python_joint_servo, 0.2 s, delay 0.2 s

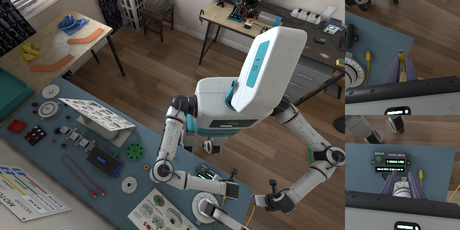R joints 90 20 -98 98 -85 79 -64, 401 -18 124, -10 8 -99, 63 78 0, 36. L joints 85 40 -97 95 -95 80 -127, 484 191 90, 1 0 -100, 5 100 0, 15. Torso joints 381. Base. Camera 407 -297 1100, -42 2 -91, 2 100 1
right.servo_j([1.568, 0.344, -1.708, 1.715, -1.475, 1.373, -1.113])
right.gripper.move(0.036)
left.servo_j([1.482, 0.693, -1.691, 1.656, -1.659, 1.397, -2.214])
left.gripper.move(0.015)
torso.move(0.381)
base.move(0.000, 0.000, 0.000)

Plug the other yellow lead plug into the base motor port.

right.servo_j([1.519, 0.146, -1.754, 1.444, -1.559, 1.359, -1.344])
left.servo_j([1.492, 0.805, -1.674, 1.599, -1.635, 1.415, -2.255])
left.gripper.move(0.000)
